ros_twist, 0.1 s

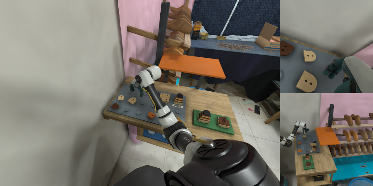R 538 -314 106, 0 0 -100, 96 27 0, 65, tips 15 7 124, 23 87 126, 6 87 125, -10 40 66, -22 39 60. Base. Head -31 44. Camera 63 -47 624, 62 -38 -69, -52 -85 0

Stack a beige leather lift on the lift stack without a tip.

twist: {linear: {x: 0.000, y: 0.000, z: 0.000}, angular: {x: 0.00, y: 0.00, z: 0.00}}
gripper: {position: 0.065}
thumb: {thumb_x: 0.000, thumb_y: 0.000, thumb_z: 0.000}
index: {index_x: 0.000, index_y: 0.000, index_z: 0.000}
middle: {middle_x: 0.000, middle_y: 0.000, middle_z: 0.000}
ring: {ring_x: 0.000, ring_y: 0.000, ring_z: 0.000}
little: {little_x: 0.000, little_y: 0.000, little_z: 0.000}
cmd_vel: {linear: {x: 0.000, y: 0.000}, angular: {z: 0.16}}
head: {pan: 0.00, tilt: 0.00}
